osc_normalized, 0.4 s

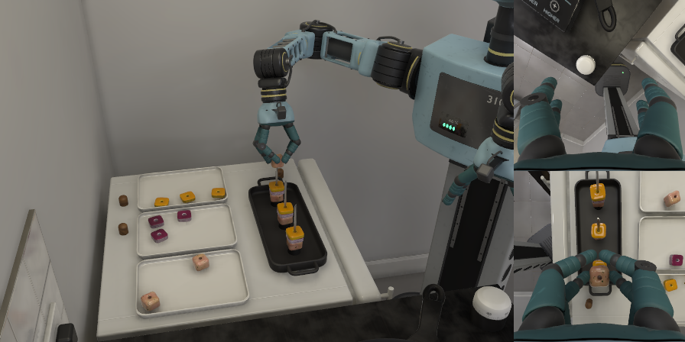R 372 -334 153, 23 33 -91, 82 -58 0, 2, tips 19 -11 127, 19 7 126, -19 21 130, -19 -21 131. L 398 164 284, 0 0 -100, 0 -100 0, 112, tips 19 66 131, 19 -66 131, -19 -66 131, -19 66 131. Base. Camera 1164 384 837, -59 -59 -56, -70 71 -1

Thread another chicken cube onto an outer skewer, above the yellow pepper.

[0.002, -0.001, 0.100, 0.000, 0.000, 0.000, 0.35, 0.000, -0.099, 0.022, 0.000, 0.120, 0.029, 0.000, 0.134, 0.036, 0.000, -0.129, 0.031, 0.000, 0.000, 0.000, 0.000, 0.000, 0.000, -1.00, 0.000, 0.000, 0.000, 0.000, 0.000, 0.000, 0.000, 0.000, 0.000, 0.000, 0.000, 0.000, 0.000, 0.000, 0.000]
